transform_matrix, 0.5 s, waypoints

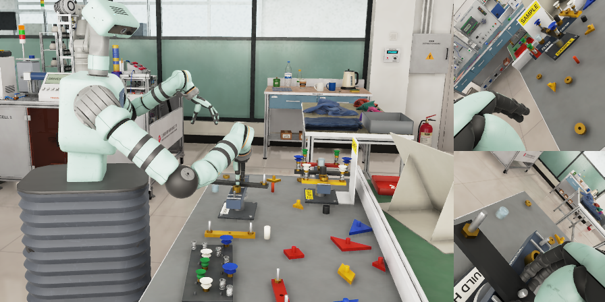R 481 -24 907, -2 0 -100, 28 96 -1, 22, tips 15 21 104, 19 56 105, 5 55 105. L 400 412 1038, 0 0 -100, -98 17 0, 81, tips 13 10 103, 18 -89 104, 3 -90 105. Base. Camera 231 -1566 1382, 13 96 -23, 99 -13 1
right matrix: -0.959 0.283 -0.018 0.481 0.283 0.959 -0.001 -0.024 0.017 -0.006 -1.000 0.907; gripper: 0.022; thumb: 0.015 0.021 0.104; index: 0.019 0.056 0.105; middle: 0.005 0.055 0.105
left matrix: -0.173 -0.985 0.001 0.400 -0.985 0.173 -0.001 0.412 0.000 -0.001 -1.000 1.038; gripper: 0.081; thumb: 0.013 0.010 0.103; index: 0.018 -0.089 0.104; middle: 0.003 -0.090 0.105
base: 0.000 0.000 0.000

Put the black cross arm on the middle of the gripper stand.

right matrix: -0.959 0.283 -0.019 0.482 0.283 0.959 -0.002 -0.023 0.018 -0.007 -1.000 0.913; gripper: 0.032; thumb: 0.014 0.013 0.104; index: 0.019 0.063 0.106; middle: 0.005 0.062 0.105
left matrix: -0.173 -0.985 0.001 0.400 -0.985 0.173 -0.001 0.412 0.001 -0.001 -1.000 1.038
